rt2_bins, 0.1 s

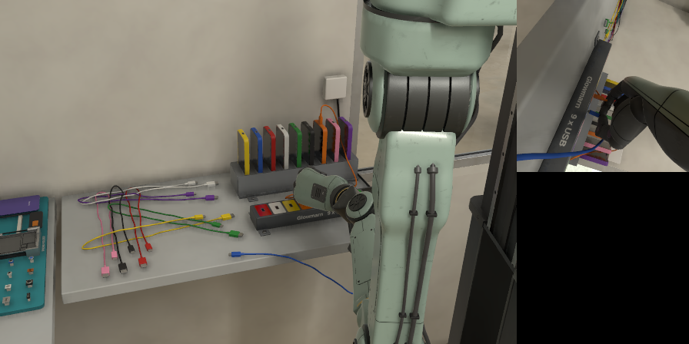R 117 -547 922, -25 -92 -29, 95 -29 10, 0, tips 23 48 130, 27 63 132, 8 53 82, -13 49 73. Camera 285 672 1612, -2 -88 -47, -100 2 -1

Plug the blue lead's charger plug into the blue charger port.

0 128 128 128 128 128 128 255 128 128 128 128 128 128 128 129 129 128 128 128
